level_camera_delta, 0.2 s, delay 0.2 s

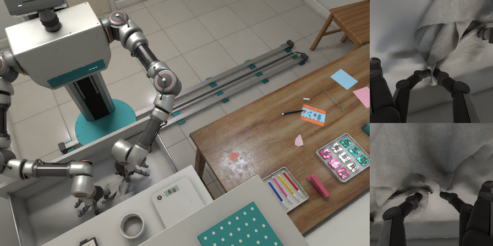R -391 1238 277, 1 100 1, -87 1 -50, 35, tips 0 -28 145, 23 101 131, 0 25 146, -23 102 129. L -275 1222 398, -11 99 -12, -97 -13 -19, 1, tips 0 11 145, 23 -99 132, 0 -7 144, -23 -99 132. Base. Camera 1857, 1 87 49, 100 -1 0

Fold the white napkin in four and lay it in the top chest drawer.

R499492502500500500512t500493500i500503497m500508500r500500501 L500500500500500500499t500496499i500500500m500506497r500500500
